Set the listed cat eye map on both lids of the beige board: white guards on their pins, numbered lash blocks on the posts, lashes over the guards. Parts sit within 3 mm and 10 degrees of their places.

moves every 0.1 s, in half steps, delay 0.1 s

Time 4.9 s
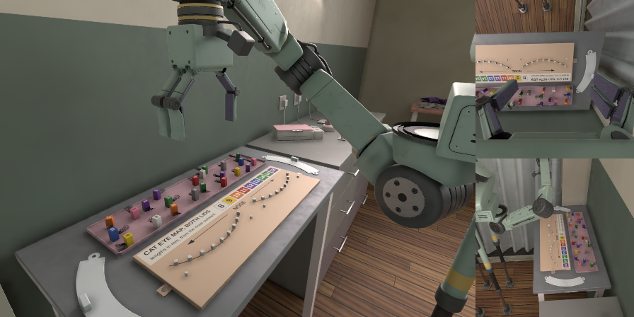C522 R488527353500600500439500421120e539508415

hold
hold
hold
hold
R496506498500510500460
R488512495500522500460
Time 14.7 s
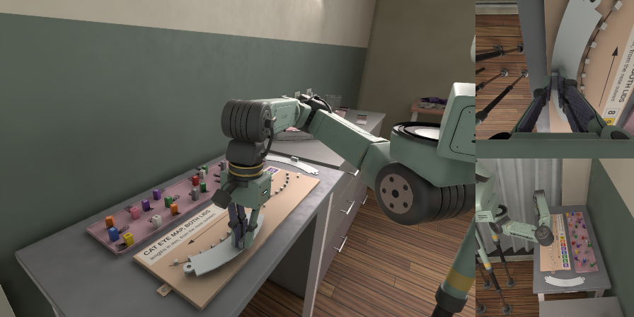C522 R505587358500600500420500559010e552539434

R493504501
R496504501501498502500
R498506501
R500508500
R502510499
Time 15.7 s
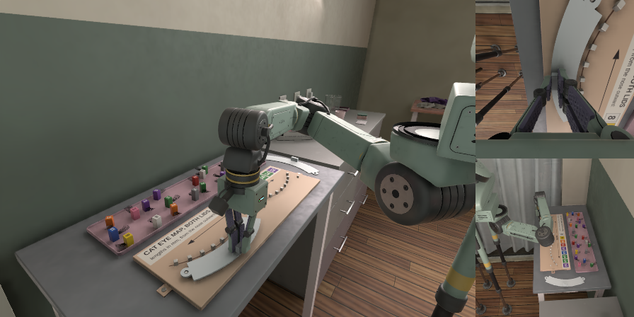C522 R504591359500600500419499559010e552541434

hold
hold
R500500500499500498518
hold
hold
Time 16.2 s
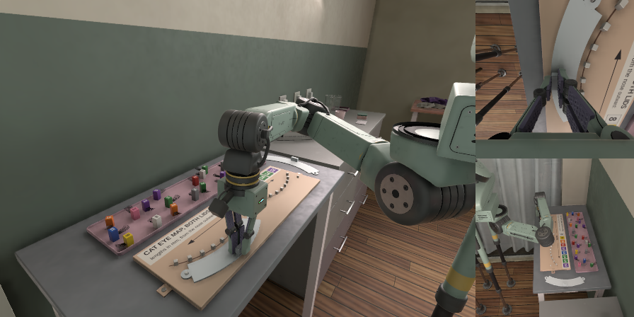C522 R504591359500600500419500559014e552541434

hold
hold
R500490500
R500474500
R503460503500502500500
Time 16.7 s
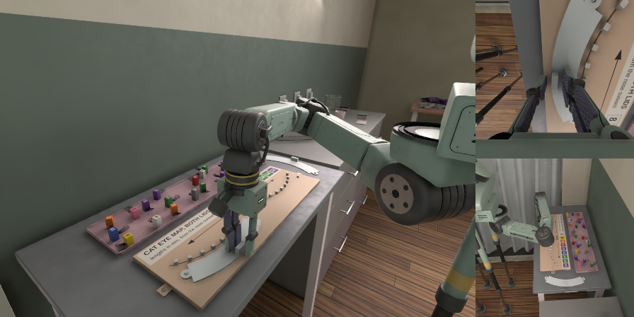C522 R504590359500600500419500559028e552540434

R504454507501504502500
R512458527500510500500e539468507
R522468549500518500500e575460513
R535480580500530500500e612478522
R547492604500540500500
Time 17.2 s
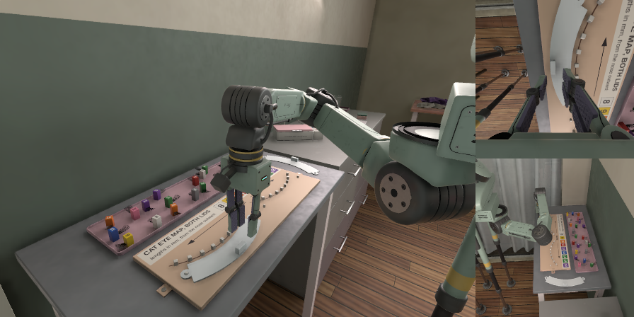C522 R508580368499600500427499568028e565533436

R553500617499544498500e651506513
R554502619500544500500e654490495
R554500622502546499500e643492486
R554500622502546499500
R552500620502546499500e614498471
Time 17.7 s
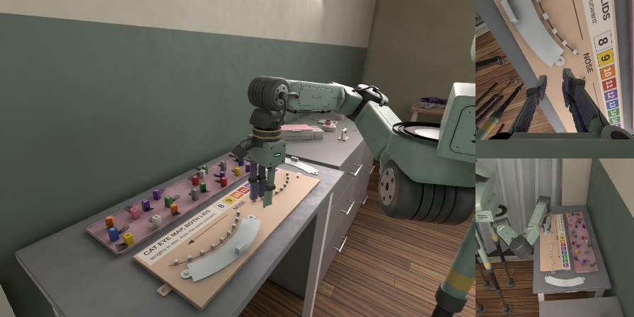C522 R520580395500600500456500590028e602534436

R554500619502546499500e606476459
R553498617502544499500e589480460
R554500622502546499500
R554502622500544500500
R553500617502544499500
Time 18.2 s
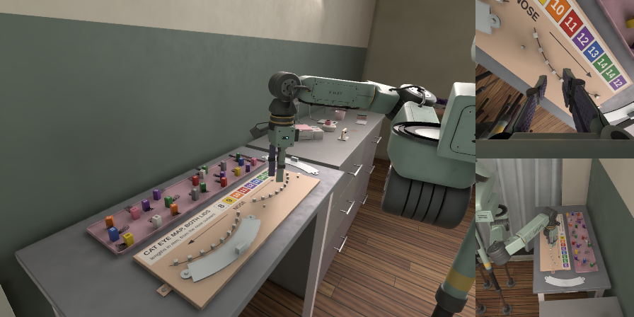C522 R535580429500600499499501600028e624533427

R551500619503544500500
R552500620503546500500
R551500619502546499500
R552500620502546499500
R551500619502544499500
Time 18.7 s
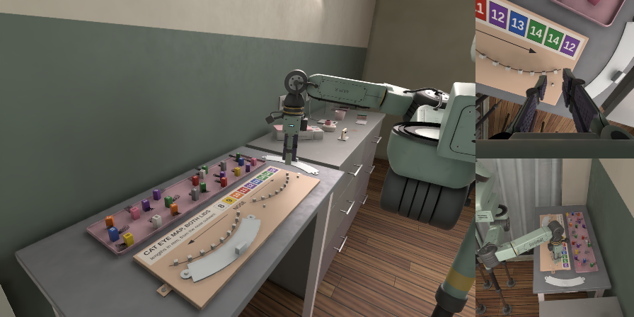C522 R549580460500600499538501593028e630533424

R552500620502544499500
R544506607502540499500
R534514586503532500500
R523524559503522500500
R512530534502512499500
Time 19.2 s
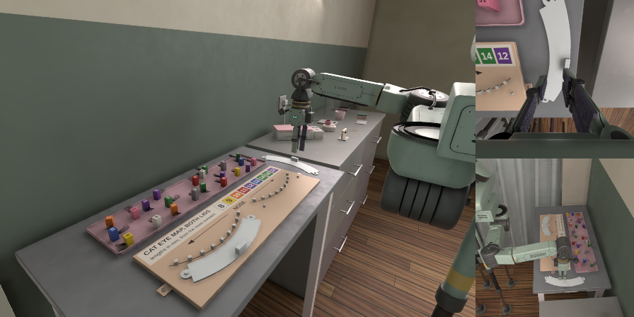C522 R559581483499600499564501577028e628535426

R503528516502506499500
R498524507
R497516500
hold
hold
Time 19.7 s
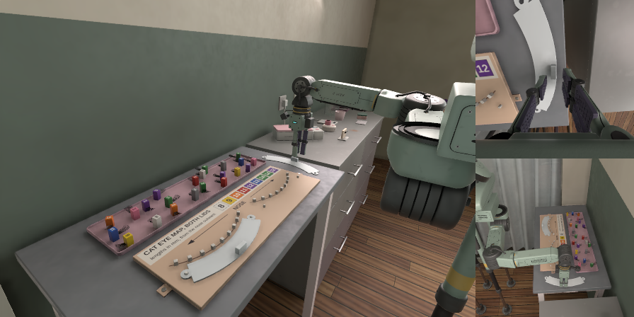C522 R560587486500600499567500574028e627537427

hold
R494502502
R489508506
R489514506500498500500
R494518505
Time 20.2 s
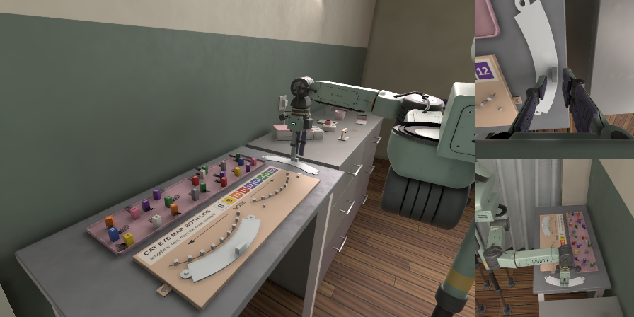C522 R559589487500600500567500575028e626538428

R498520501
R500522500
R500518500
R500512500
hold
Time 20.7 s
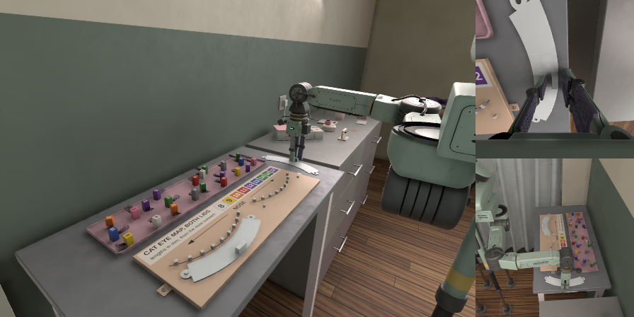C522 R558593487500600500566500575028e626540428

R500502500
hold
hold
R500500500500500500472
hold
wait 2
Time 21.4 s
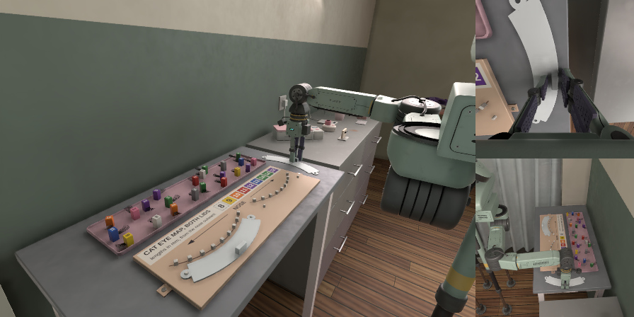C522 R558593487500600500566500575013e626540428

hold
hold
hold
hold
hold
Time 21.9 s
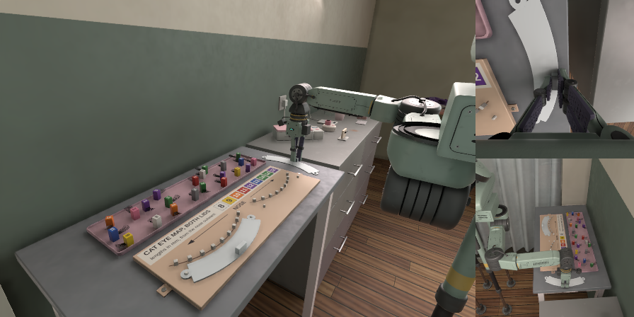C522 R558593487500600500566500575010e626540428

hold
R500488500
R500468500
R500450497500502500500
R498440491500504500500
R497442477500514500500
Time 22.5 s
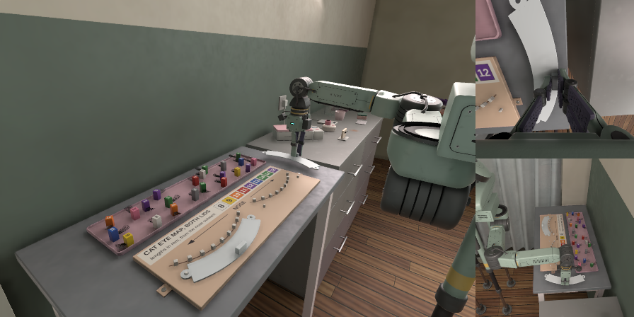C522 R558585487500600500567500574010e626535427

R492452452500528500500
R489472424500546500500
R483488395500562500500
R481496376498574501500e539478465
R479500370498578501500
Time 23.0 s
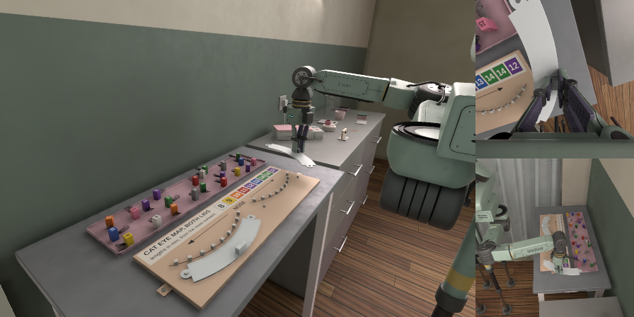C522 R555578466500600501592499539010e633528420

R479500370497578500500
R479500370497578500500
R480500369497578500500e517476476
R480500372497578503500e513496487
R482506383497572503500e506512501
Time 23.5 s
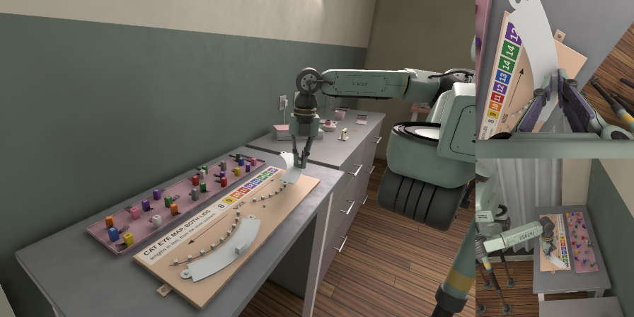C522 R550578430500600501594500465010e638521413

R484514402498560501500e500506503
R487524428497544500500
R492532455498526501500
R495534478498512501500
R498530491
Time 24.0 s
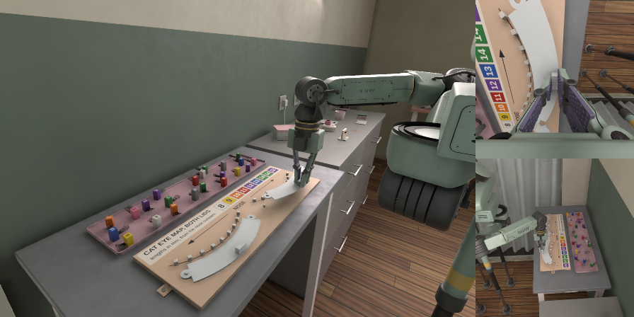C522 R548584416500600501581500441010e638521414

R499518498
R500508500500500500500
hold
hold
R498500501
R495500504
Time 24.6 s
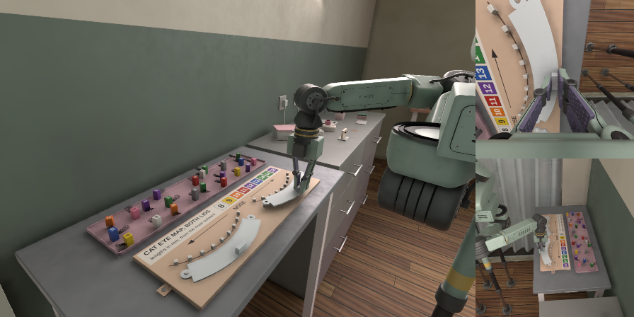C522 R547587416500600500580500441010e638522414

R495502507
R495502507
R494504505
R497504503
R498506501
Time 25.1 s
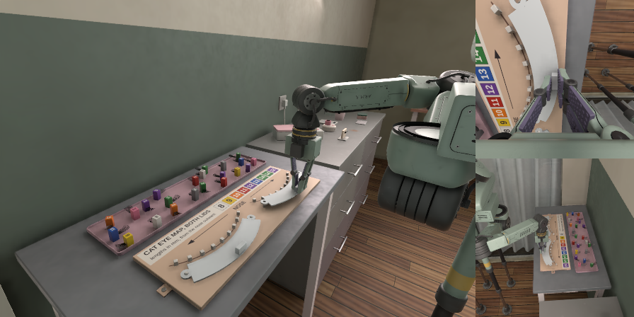C522 R546587417500600500580500441010e636522415

R500508500
R500510500
R500510500
R500510500
R500510500
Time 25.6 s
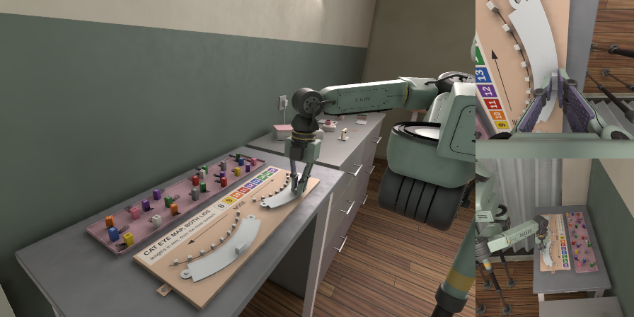C522 R546590417500600500581500441010e636523416

R500508500
hold
hold
hold
R500502500500500500513
hold
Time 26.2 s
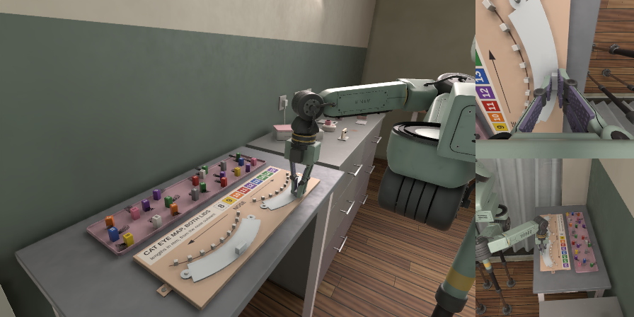C522 R546591417500600500581500441010e637523416

hold
R500500500
hold
hold
R500492500
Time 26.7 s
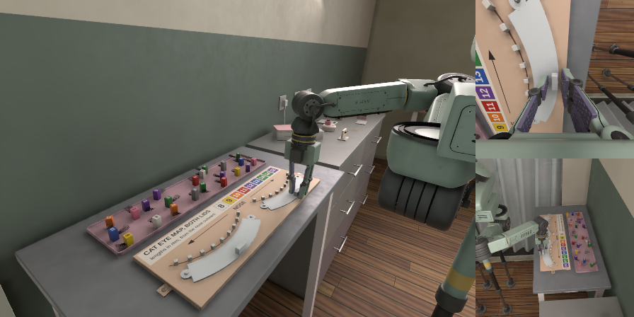C522 R546591417500600500581500441023e636523416

R500478500
R498464501500498500500
R496456501500494500500
R487458500500482500500
R475466498500464500500
